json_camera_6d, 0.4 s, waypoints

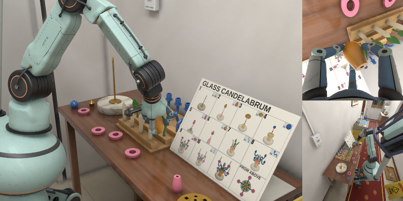R 18 89 1211, 9 66 74, 16 -75 64, 50, tips 0 -32 146, 29 16 146, -29 16 146. Base. Camera 669, -1 -93 -38
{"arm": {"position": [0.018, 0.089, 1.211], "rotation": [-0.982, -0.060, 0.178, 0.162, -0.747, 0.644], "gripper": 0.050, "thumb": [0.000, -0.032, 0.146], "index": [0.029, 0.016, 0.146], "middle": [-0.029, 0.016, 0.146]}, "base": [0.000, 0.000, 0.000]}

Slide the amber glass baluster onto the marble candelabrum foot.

{"arm": {"position": [-0.027, 0.004, 1.241], "rotation": [-0.999, -0.001, 0.033, 0.022, -0.744, 0.668], "gripper": 0.035, "thumb": [0.000, -0.026, 0.145], "index": [0.021, 0.013, 0.144], "middle": [-0.020, 0.013, 0.144]}, "base": [0.000, 0.000, 0.001]}
